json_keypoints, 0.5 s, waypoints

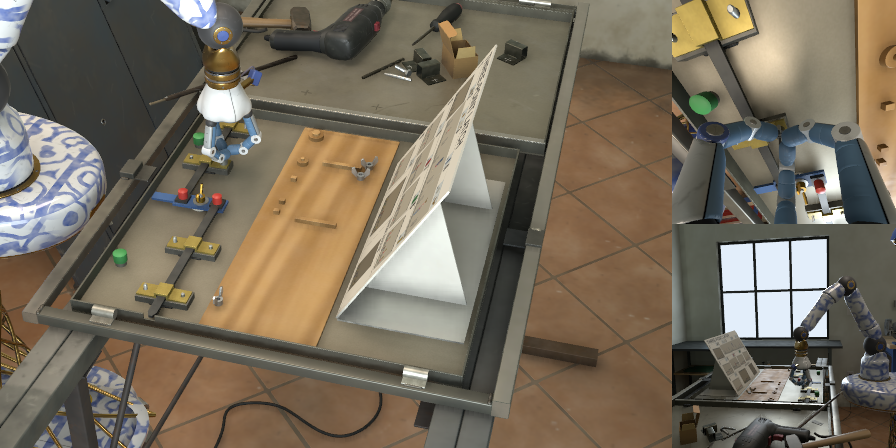R 422 162 931, 0 -1 -100, 68 -73 1, 6, tips 0 -16 133, 8 2 128, -5 7 129. Base. Camera 1014 -1362 2024, -20 77 -61, 97 26 1
{"arm": {"points": [422.2, 163.0, 1051.2, 413.5, 171.7, 931.2, 431.3, 152.8, 931.3], "thumb": [0.0, -16.0, 132.9], "index": [7.8, 1.8, 127.7], "middle": [-5.2, 7.2, 129.2]}, "base": [0.0, 0.0, 0.000]}

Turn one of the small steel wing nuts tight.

{"arm": {"points": [424.6, 159.1, 1047.2, 419.7, 171.0, 927.0, 430.3, 144.0, 927.4], "thumb": [0.0, -12.8, 131.8], "index": [10.6, 6.3, 132.0], "middle": [-10.5, 5.9, 132.3]}, "base": [0.1, -0.1, 0.000]}
